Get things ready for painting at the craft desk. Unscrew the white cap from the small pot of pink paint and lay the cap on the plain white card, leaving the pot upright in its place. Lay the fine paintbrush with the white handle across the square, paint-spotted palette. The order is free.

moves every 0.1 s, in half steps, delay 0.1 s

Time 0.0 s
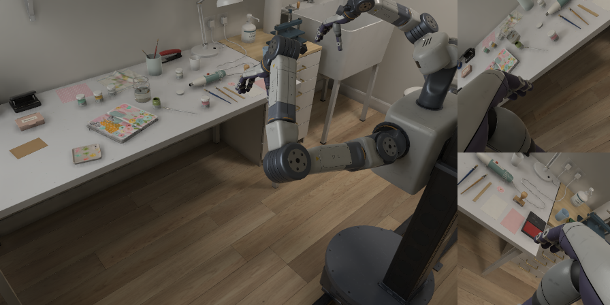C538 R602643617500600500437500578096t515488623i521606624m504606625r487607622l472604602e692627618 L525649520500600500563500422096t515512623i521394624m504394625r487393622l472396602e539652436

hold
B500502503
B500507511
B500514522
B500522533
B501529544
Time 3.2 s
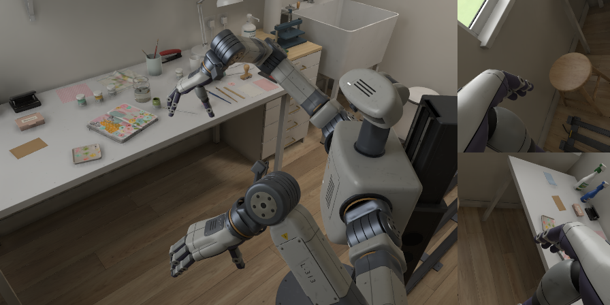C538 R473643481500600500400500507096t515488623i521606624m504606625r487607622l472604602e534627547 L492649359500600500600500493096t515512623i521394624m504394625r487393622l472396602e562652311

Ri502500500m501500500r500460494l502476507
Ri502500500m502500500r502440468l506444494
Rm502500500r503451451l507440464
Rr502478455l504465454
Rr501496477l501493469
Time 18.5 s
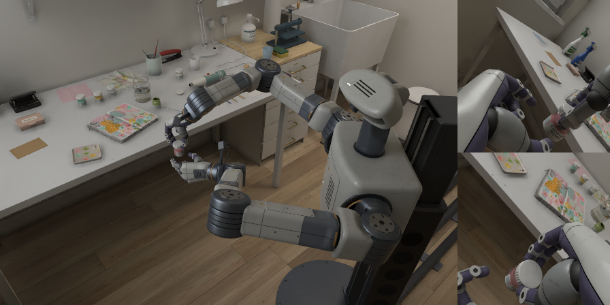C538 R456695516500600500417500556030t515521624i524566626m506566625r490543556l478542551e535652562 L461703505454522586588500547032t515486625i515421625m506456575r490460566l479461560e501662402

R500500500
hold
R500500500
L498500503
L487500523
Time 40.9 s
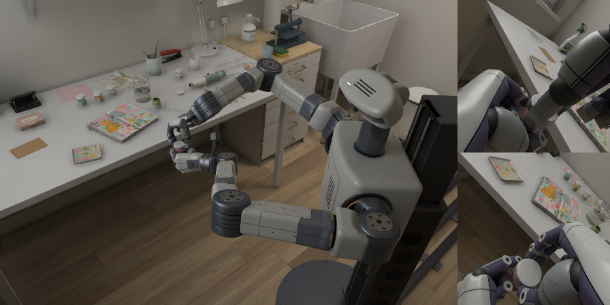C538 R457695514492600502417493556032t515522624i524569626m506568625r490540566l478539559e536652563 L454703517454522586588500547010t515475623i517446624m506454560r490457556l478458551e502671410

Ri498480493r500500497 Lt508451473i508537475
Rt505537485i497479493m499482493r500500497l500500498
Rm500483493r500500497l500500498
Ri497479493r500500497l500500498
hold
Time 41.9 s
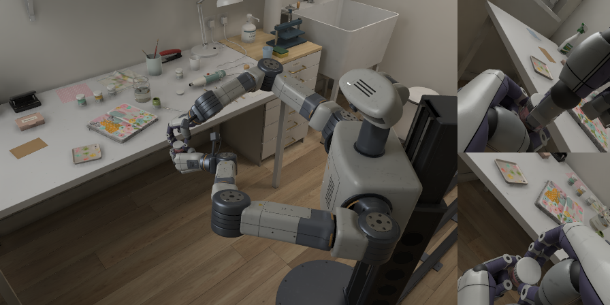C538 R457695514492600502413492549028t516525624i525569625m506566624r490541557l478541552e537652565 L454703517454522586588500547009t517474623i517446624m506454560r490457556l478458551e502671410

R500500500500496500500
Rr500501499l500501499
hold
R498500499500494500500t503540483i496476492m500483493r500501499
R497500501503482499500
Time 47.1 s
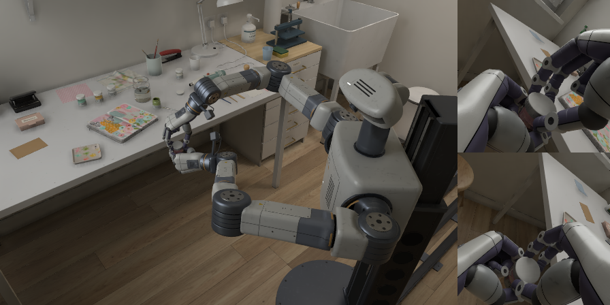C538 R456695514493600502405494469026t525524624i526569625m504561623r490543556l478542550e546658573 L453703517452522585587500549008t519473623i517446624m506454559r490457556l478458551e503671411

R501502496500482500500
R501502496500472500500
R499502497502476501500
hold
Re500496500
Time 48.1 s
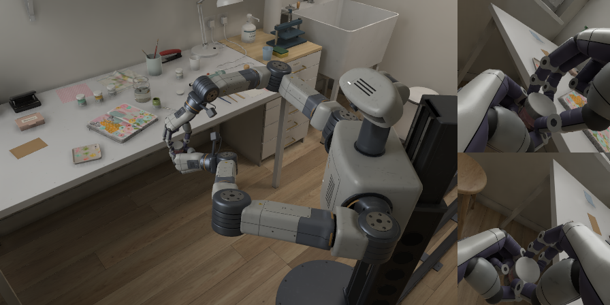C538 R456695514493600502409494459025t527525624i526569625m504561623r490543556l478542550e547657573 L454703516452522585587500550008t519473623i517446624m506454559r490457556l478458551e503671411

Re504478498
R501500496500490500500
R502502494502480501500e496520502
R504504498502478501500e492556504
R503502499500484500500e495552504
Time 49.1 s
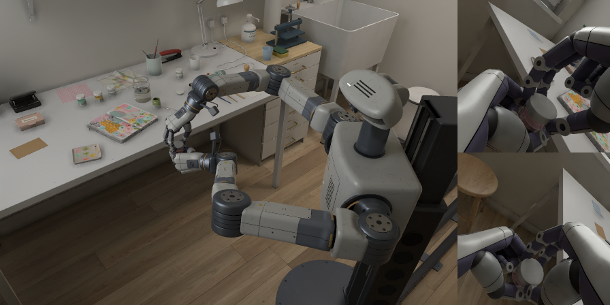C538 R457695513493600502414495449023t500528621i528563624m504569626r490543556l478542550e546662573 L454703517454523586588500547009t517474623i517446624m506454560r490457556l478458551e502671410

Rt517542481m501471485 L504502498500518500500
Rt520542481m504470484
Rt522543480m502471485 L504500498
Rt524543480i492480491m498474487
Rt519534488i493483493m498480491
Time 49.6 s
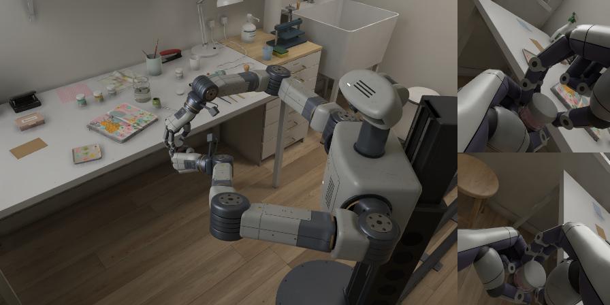C538 R457695513492600501414494449020t495529620i528560623m508568626r490543556l478542550e546662573 L454703518463523590593499538009t517474623i517446624m506454560r490457556l478458551e502670407

Rt506513498i499494498m502492498
Rt497501499i503498499m506501500
Rt496499498i502501499m502503500
Rt497498498i501503499m501505499 L502500497
Rt508486501i501515500m500514499r500498504l500498504
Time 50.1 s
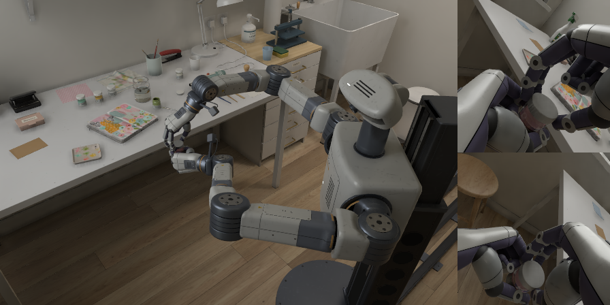C538 R456695513492600502414494449027t496526620i528565624m507570626r490543556l478542550e546662573 L455703518463523590593500538009t517474623i517446624m506454560r490457556l478458551e501670407

Rt514487503i498518501m499509499r500499504l500499503
Rt515492504i497511502m499505500r500498507l501498505
Rt510499502i497506501m499500500l501499502
Rt506501501i496503501r500500503l500500502
Ri496501500r500500502l500500502
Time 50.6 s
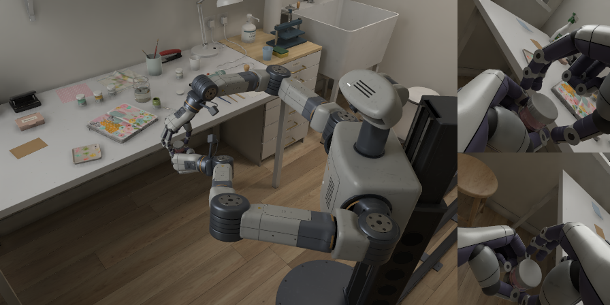C538 R456695513492600502414494449052t511513624i526581625m506580625r490540563l478540556e546662573 L455703517463523590593500538009t517474623i517446624m506454560r490457556l478458551e501670406

Ri499499500r500500502
Rt501500500i501498500r500500502
Rt501501500i501497500m500498500l501499502 Lt498454476i507537476
Rt501507500m500497500 Lt496460481i505531482
Rt500501500i500499500m500500501 L500500500500498500500t494464484i504527485
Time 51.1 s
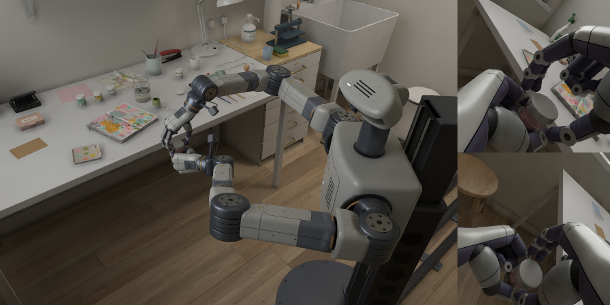C538 R456695513492600502414494449050t515515624i524580625m506579625r490541566l479539559e546662573 L455703517463523590593500538009t516475623i517446624m506454560r490457556l478458551e501670406

R500498500t500499500i500499500m500500501 L500500500500488500500t496466487i504523489
R500494500500506500500i500498500m500501500 L500500500500480500500t497468488i503520490
R502496501497538501500m500500499 L502500501500486500500t499469489i503519491
R501498498494572501500 L502500501500494500500t499471491i503518492
R499500497493592503500 Lt499472491i503517492
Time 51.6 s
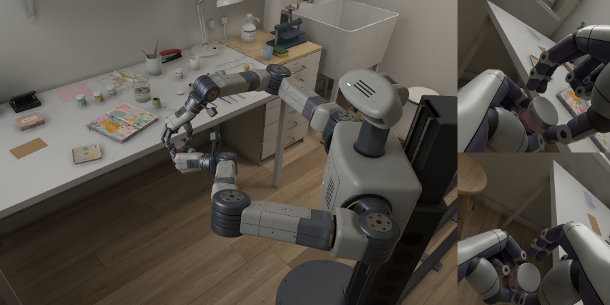C538 R457695513493600502404493473049t514514624i523578625m506579625r490541566l479539559e546660573 L454703517454523586588500547011t511476623i517447624m506454559r490457556l478458551e502671410

R498498499493598503500 Lt500472491i503516492
R498500499493598503500 Li500514493
R498500499493598503500t501502500 Lt501480495i499509496
R500500500494598501500e439474440 Lt502481496
R500498500494600501500 L498500499
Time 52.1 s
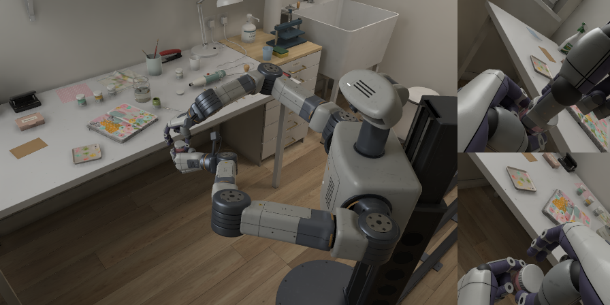C538 R456694513492600501414492551048t515515624i523578625m506579625r490541566l479539559e537657566 L454703517454523586588500547011t512476623i516446624m506454560r490457556l478458551e502671410

R501500498494600501500e443470428
R499502497493600500500e453444420
R501500498493600500500e463424412
R502498501496594499500e471430413
R502496504497562493500e485450437
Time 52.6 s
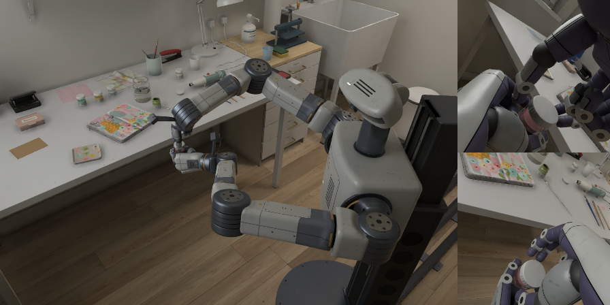C538 R457695513493600502495497600048t515515624i523578625m506579625r490541566l479539559e523641542 L454703517454523586588500547011t513476624i516446624m506454560r490457556l478458551e502671410

R506496506494524487500e496466466
R506498506496504488500e502482487 Lt502481495i502510497
hold
hold
hold
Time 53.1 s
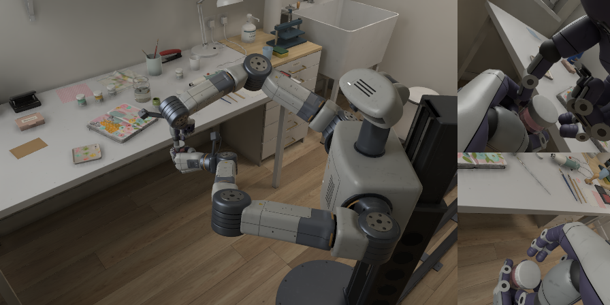C538 R458694514500600501506499600048t515515624i523578625m506579625r490541566l479539559e522637537 L454703517454523586588500547011t514475624i517445625m506454560r490457556l478458551e502671410

R503504499501500506500
R504504501502500511500t500505500i500495500m500496500e510488507
R504502501
Ri500495500m500496500
Rt500504500i500495500m500496500
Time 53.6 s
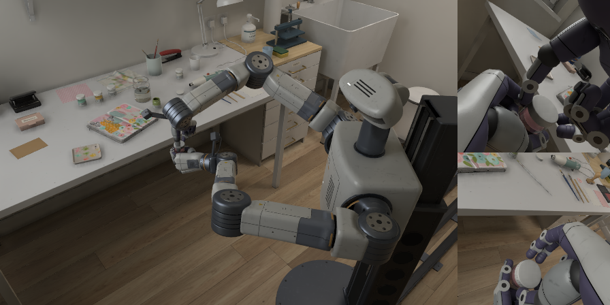C538 R458694514495600502506499600039t515519624i523573625m506575625r490541566l479539559e524635538 L454703517454523586588500547011t515475624i517445625m506454560r490457556l478458551e502671410

Ri500495500m500496500
Rt500499500i500495500m500496500
Rt500498500i500499500m500496500
Rm500496501 Lt502482495i501511496
Rm500496501
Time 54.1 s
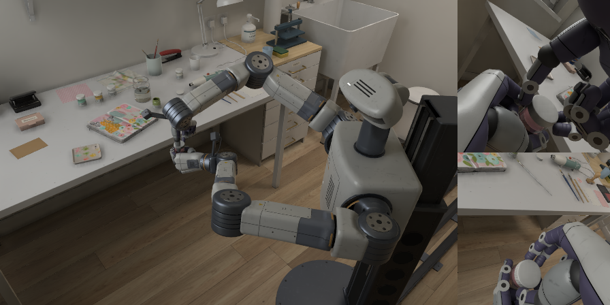C538 R458695514495600502506499600035t515518624i524569626m506568625r490541566l479539559e524635538 L454703517454523586588500547011t515475624i517445625m506454560r490457556l478458551e502671410

Rm500495500
Rt500501500i500499500m500499500
Rt500511499i500495499m500496498r500500499
Rt501517497i499492498m500493497r500500497l500500498
Rt501514497i499493498l501500497
R500500500502494501500t501515497i499493498m500492497r500500497 L500500500500502500500
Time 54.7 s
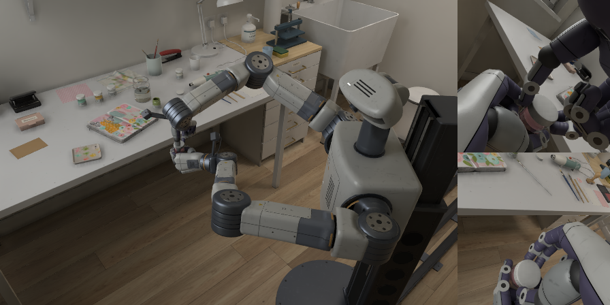C538 R458695514495600502506499600031t515521624i524568625m506566625r490541564l479539558e524635538 L454703517454523586588500547011t516475624i517445625m506454560r490457556l478458551e502671410

R499500502503460499500t501517496i499491498m500491497r500500497l501501497 L499500502500514500500
R499500502506424499500t501518496 L499500502500528500500
R500498500507408497500r500500497l500500498 L501498503500534500500
R501498498507404497500t500520495i499490497m499491496l500500498 L502498501500536500500e493482459
R501498498505404496500t500522495i498488497m499489496r500501497l500500498 L501498503500536500500t501481495i502512495e496476471
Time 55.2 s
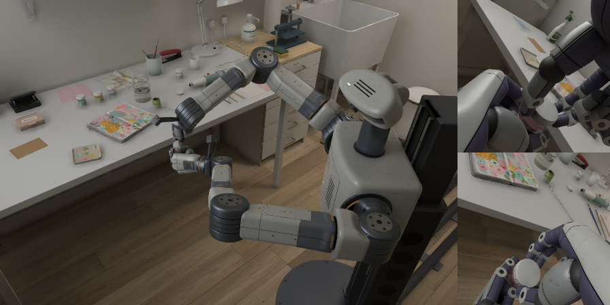C538 R458695515495600504453495588030t516522624i524568625m507566625r490540560l479539554e532634550 L455703518472523593596500529011t516475624i517445625m506454560r490457556l478458551e501669403

R501500498505404496500t501524493i498487496m499488495l500501498 L501500503500534500500t501480494i502513494e498472477
R501502498503404495500r500501498 L499500502500534500500t501477493i502515493e498484482
R500500500503402495500t500523493i499486496l500501499 L499498502500536500500t502474492i503517493e498492482
R501500498503402495500t500522494r499501499l500501499 L498498503500536500500t502475492i503516493
R501502498503404495500 L499500502500534500500
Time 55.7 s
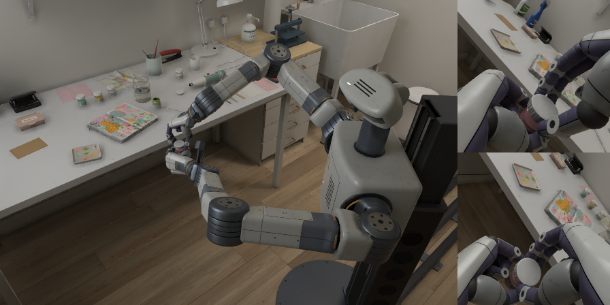C538 R458694514496600505402495519029t516523624i524569625m505565625r490542557l479541551e545640567 L456703518503522597600500497010t517475624i521446624m506454560r490457556l478458551e500667397

R500502500502408494500 L497498501501532498500
R500502500502414494500t501520495i498487496m500489496r500501499l500501500e510526517 L497498501501532498500
R500500500501440496500t501509498i499494498m500495498 L496500499500522500500
Rt501500500i500501500m500500499r500499500l500499500
R501498498498494499500t500497500i500502500m500502500r500499501l500499500
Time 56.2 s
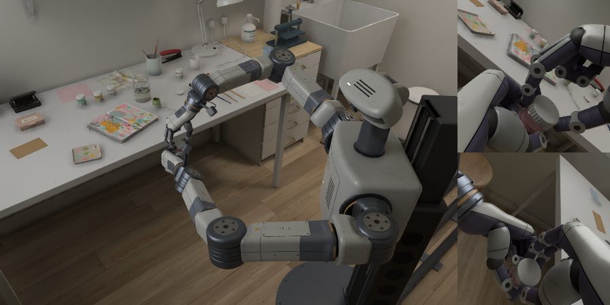C538 R458694514497600505412500452030t515523624i524569625m505567625r490543556l478542551e548646571 L458703519527523594596500473010t515475624i517446624m506454560r490457556l478458551e501680393

Rt500495500i500504500m500503499 L497498498
R500500500t500493500i500506499m500508499r500499502l501499502
Rt500497500i500505499m501508499r500497503l501499505
Ri499503500m501506500r500499506l501499504
Ri499500500m501501500r500500504
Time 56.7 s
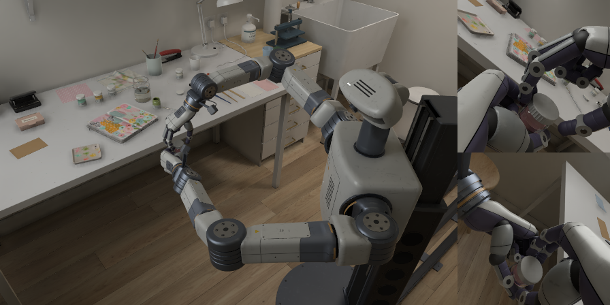C538 R458694514497600505413500451045t515517624i524577625m505576625r490540559l478540553e548646571 L457703518526522594596500473010t518475624i517446624m506454560r490457556l478458551e501680393

Rr500500503l500500502 L503498502498490499500e496456509
R500498500500502500500i500499500r500500502 L503498502500476500500e494414523
R502496501499526502500r500500502l500500502 L500496500500470500500
R502498501498558503500r500500502 L499502497500468500500
R501500498498580503500r500500502l500500502 L498500496500468500500
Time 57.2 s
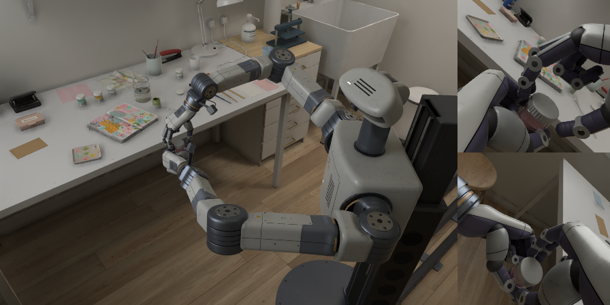C538 R458694515497600504407499463045t515517624i523577625m506577625r490540564l478540557e548643570 L457703519511522597599500489010t518475623i517446624m506454560r490457556l478458551e501663398

R499500497499590504500 L498500496500466500500
R498500499499596504500l501500501 L498500499500466500500e510472536
R500498500498598506500 L500500500500466500500e506496531
R500500500497598505500 L500500500498464499500e504510527
R498498499498596503500 L499500497498464499500e502522526
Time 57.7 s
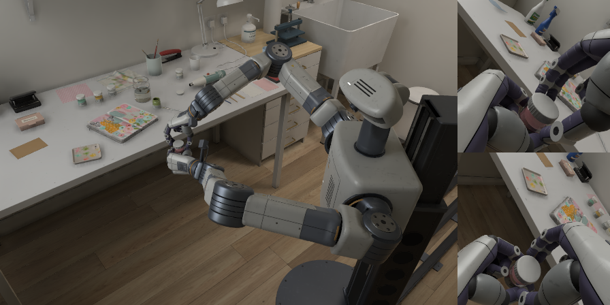C538 R458694514497600505411495544045t515517624i524577625m506577625r490540566l479540559e539634559 L455703518481522596598500520010t518475623i517446624m506454560r490457556l478458551e502658407

R500500500498598503500 L503502499500466500500e502530526
R500502500498598503500 L500500500500466500500e503536531
R500502500498598503500 L500500500500472500500e503534524
R501502498498598503500 L500502500500486500500t499475492
R499500497499578502500
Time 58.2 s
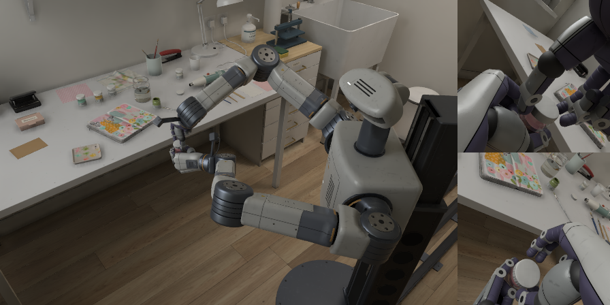C538 R458694515497600505470494595045t515517624i524577625m506577625r490540566l479540559e528632543 L454703517456523587589500545010t518475623i517446624m506454560r490457556l478458551e503665412

R499500497500542500500
hold
hold
hold
R498500499495498497500 L501500496488500499500t498474491i503517493e499494497
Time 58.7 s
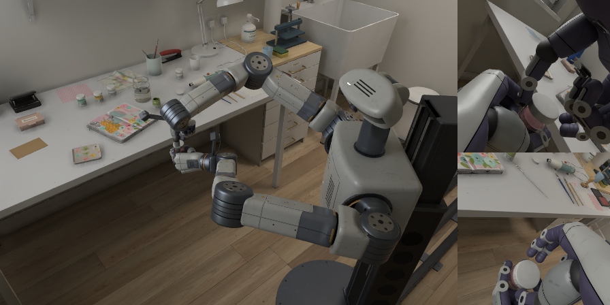C538 R458694514498600505506495600045t515517624i524577625m506577625r490540566l479540559e523635535 L454703517455523586588500547010t518475623i517446624m506454560r490457556l478458551e503665412

R496498499491500496500t500504500i500496500m500496500 L500500493478500500500t498473491i503518492e503468502
R497498501492500497500 L501498496483500501500
Rt500500501i500496500m500496500 Lt500472490
Ri500496500m500496500 L500500500
Rt500498500i500496500m500496500
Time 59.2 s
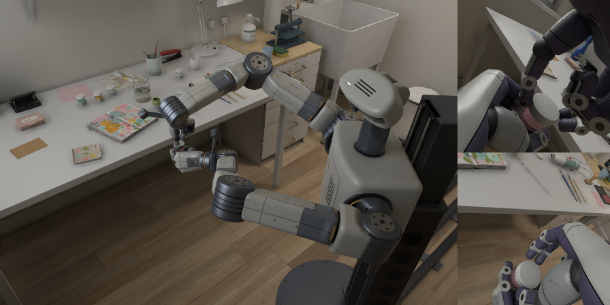C538 R458694514500600501506499600039t515519624i524572625m506573625r490540566l479540559e523635536 L454704516454532583588505547010t517475623i518446624m506454560r490457556l478458551e503661413

Ri500496501m500496501
R500500500i500496501m500496501
Ri500495500m500495500
Rt500503500i500497499m500499499
Rt501512499i499494498m500496498r500501498l500500499
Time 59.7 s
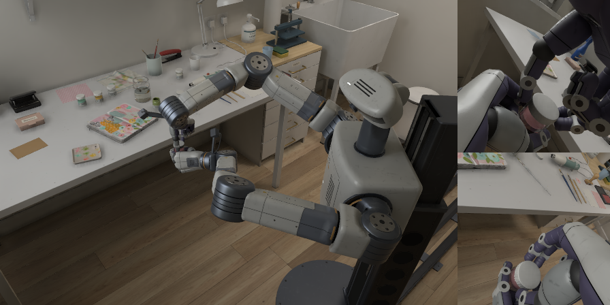C538 R457694514500600501506499600035t515517624i524567626m506567626r490540566l479540559e523635536 L454704516454531583588504547010t517474623i517446624m506454560r490457556l478458551e503661413

Rt502523495i499490496m499491496r500500497l500500497
Rt502529492i498486495m499487495r500500497
R500500500500494500500t502527492i498485495r500500497l501500498
R500500500500466500500t502527492i498484495m500486495r500500497l501501498 L500500500499512502500
R500498500500434500500r500500497l501501498 L499500502499524502500
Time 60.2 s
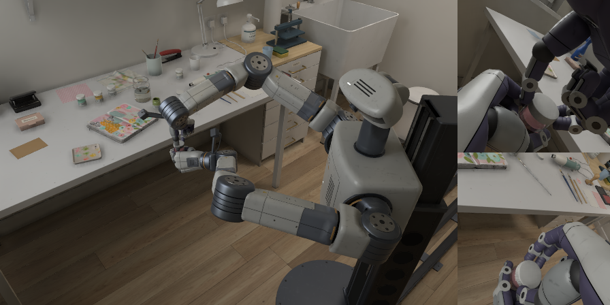C538 R457694514500600501501499600030t515522624i524566625m506566625r490540562l479540556e524635538 L454704516455532584589504546010t518474623i517446624m506454560r490457556l478458551e503661412

R500498500500420500500r500500497l500500498e541486557 L499498502500528500500
R500498500500416500500r500501497l500500498 L499500502500530500500
R502500501500416500500 L499500502500530500500
R500500500498416499500r500501498l500501498 L498500499500530500500e496492471
R500498500498416499500 L497500501500530500500e498486477
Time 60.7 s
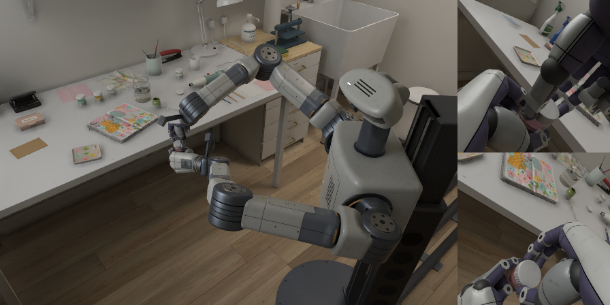C538 R457694514500600501434499575029t516521624i525566625m506566625r490541558l479540553e535634554 L455703517478531592598505521010t517475623i517446624m506454560r490457556l478458551e502660403

R502498501500416500500 L497498501500530500500e499484483
R502498501499416502500t501527492r499501499l500501499 L497498501500530500500
R502496501498416499500 L497500501500530500500e497506479
R502498501498416499500 L496502499500530500500
R499496502498420499500r500502499 L496500499500528500500e495530479
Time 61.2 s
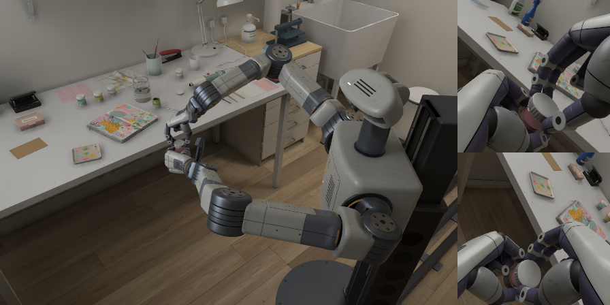C538 R457693514500600501400500507029t515521624i525566625m506566625r490542556l478542551e546642568 L456703518504532595600505494010t517475623i517446624m506454560r490457556l478458551e501660398

R499498502500440500500 L497500498501522498500
R499498502497462501500e506510509 L497498498501514498500
R500498500498474499500 L497498498500508500500
R502498501500476500500 L502498501500510500500
R500500500500476500500 L502500501500510500500
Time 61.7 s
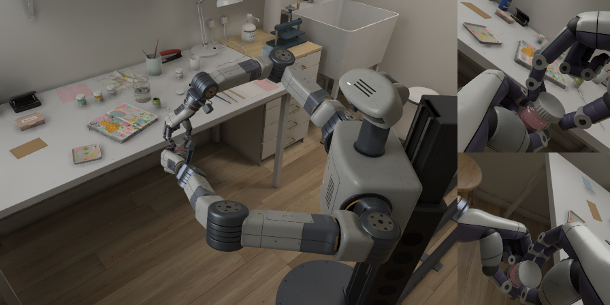C538 R457692514499600500406499466029t514521624i525566625m506566625r490543556l478542551e548645571 L456703517518532593598505479010t517475623i517446624m506454560r490457556l478458551e500666395

R498502499498478499500e493542507 L498500499500508500500
R500500500498486499500e487562508 L498500499500506500500
hold
R501498503
R500498500 L500498500
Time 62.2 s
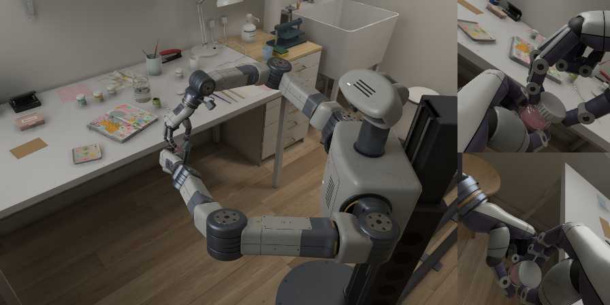C538 R457693514500600499412499452029t514521624i525566625m506566625r490543556l478542551e546654572 L457704517524532591596505473010t517475623i517446624m506454560r490457556l478458551e500671393

hold
R500494500e496510499
R500476500e489522498
R509464516500506500500t504528492e499526504
R527462549500516500500
